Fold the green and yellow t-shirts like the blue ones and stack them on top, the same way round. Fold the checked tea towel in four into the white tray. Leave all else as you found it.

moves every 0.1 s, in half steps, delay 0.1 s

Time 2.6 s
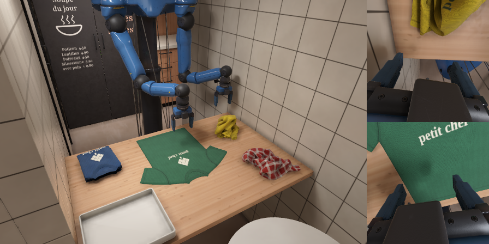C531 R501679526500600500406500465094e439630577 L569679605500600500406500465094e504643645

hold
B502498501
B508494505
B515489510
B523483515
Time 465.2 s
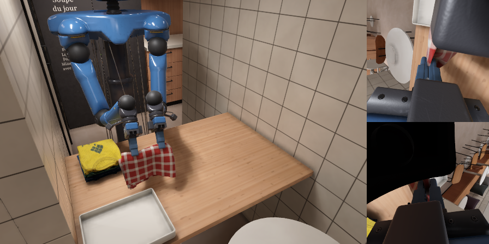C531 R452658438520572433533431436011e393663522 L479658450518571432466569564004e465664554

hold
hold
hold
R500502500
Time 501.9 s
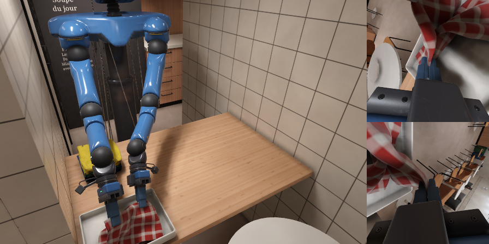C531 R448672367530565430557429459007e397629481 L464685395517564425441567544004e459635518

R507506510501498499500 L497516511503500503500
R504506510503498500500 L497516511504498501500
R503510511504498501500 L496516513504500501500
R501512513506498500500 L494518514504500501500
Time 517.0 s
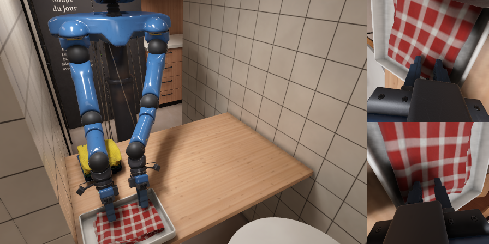C531 R433701394520587456543452424027e389648493 L462700410516583447457554572027e458635519

R499482501 L499482501
R499476501 L500476503
R499474504 L499472504
R497472506 L500470506
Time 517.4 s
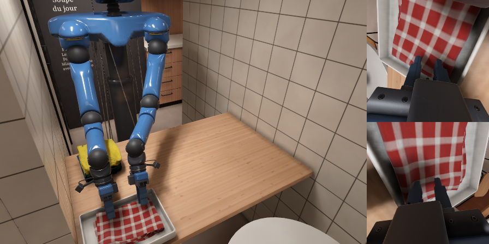C531 R432696395520587456543452424027e389648494 L462696410516583447457554572027e458638520

R496464507 L498466510
R496458510501500501500 L500460514
R496454513 L501456518501500501500
R494450514501500501500 L502454523
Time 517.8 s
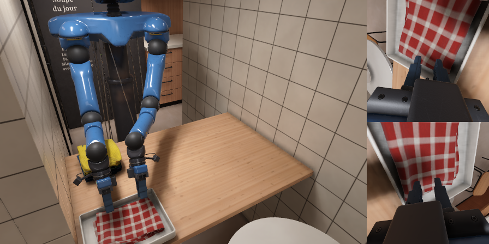C531 R431687397520588456543452423027e388649495 L462687413516584447457554572027e458642524

R493448515501500501500 L504454524501500501500
R493450515503500503500 L502458523503500500500
R494456514 L501460521503500500500
R494462511501500501500 L501466518
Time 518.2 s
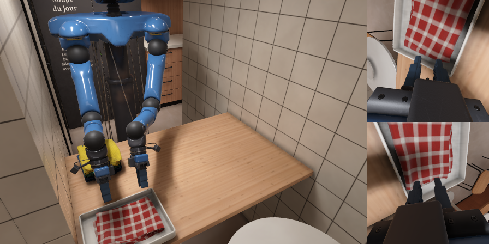C531 R430677400518589458544454423027e388649495 L462678418515584449456552573027e459645526

R497472508 L503476514501500501500
R497482506 L501484510
R499492504
L500498500
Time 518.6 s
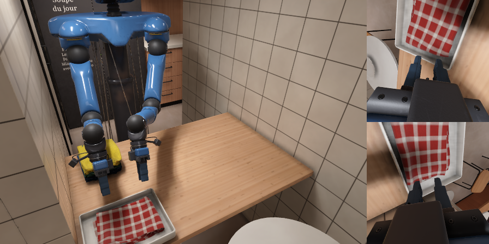C531 R429672401518589458544454423027e389649495 L462674420514585449456552573027e459645527

R500500500
L500498500
R500498500500500500540 L500498503500500500540
R500492503500500500540 L503492506500500500540
R500484506500500500540 L507484510501500499540
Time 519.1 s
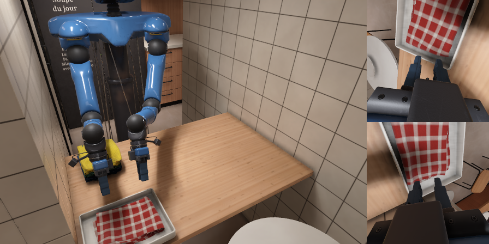C531 R429672402518589458544454423027e389649495 L463673421514585449456551574027e459646527

R501472510500500500540 L514474517501500499540
R503464511501500499540 L518466524501498499540
R503460514501500499539 L522460532501498499540
R502456517 L526460536500500497537
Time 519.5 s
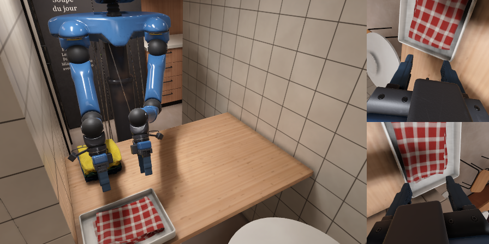C531 R429665404518589458544455422083e389648494 L466666426516585450456551574067e460647529

R502458517 L526464536501500496500
R501462516 L528470537
R503466514 L530476540501498499500
R503468514 L533482546501498496500
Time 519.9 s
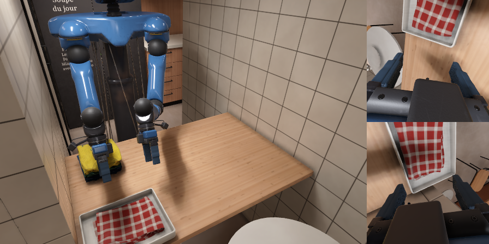C531 R430656407519589458544454422094e391647493 L473659434518585451457552574094e463650532

R503470514 L539484555
R501470516499500499500 L543484562501498496500
R502470517 L545484567501498496500
R502472517 L547486569500498494500
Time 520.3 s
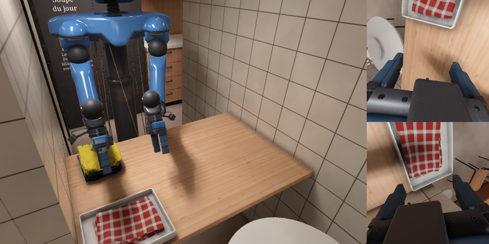C531 R430650411519589458543454423094e392646493 L482656447521585451458553574094e466656539

R503472514 L547488566502498493500
R503476514 L544488563
R503478511 L538490557501498496500
R501482510499500499500 L533494549501498496500
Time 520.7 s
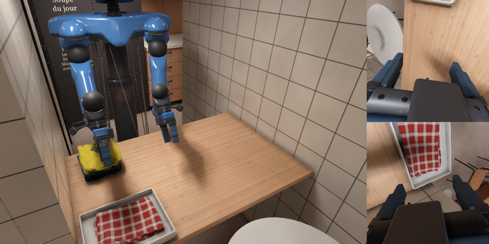C531 R431644414519589458543454423094e393645492 L491653461525584452459554574094e469660546

R500486506 L525494534
R500492503 L515496522500500497500
L507498510
hold
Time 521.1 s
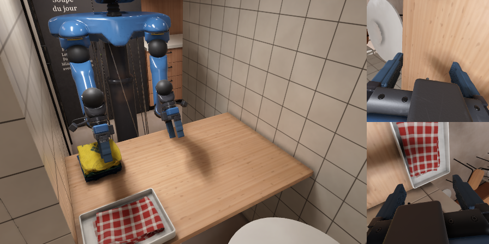C531 R431642415520588457543453423094e393645492 L495652467526584452460555574094e471662549

hold
hold
R500500503
hold
hold
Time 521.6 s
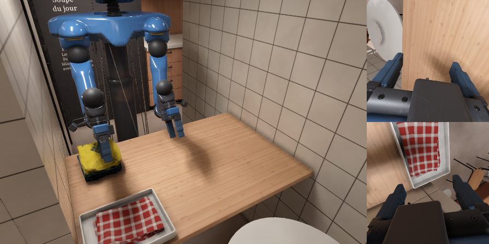C531 R431643415520588457543453423094e393645492 L495652467526584452460555574094e471662549

hold
hold
hold
hold
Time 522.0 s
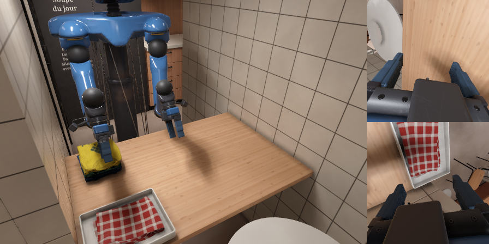C531 R431643415520588457543453423094e393645492 L495653467526584452460555574094e471662549

hold
hold
hold
hold
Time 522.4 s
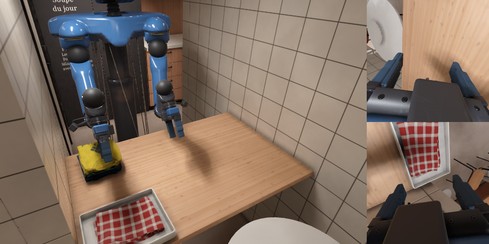C531 R431642415520588457543453423094e393645492 L495652467526584452460555574094e471662549

done
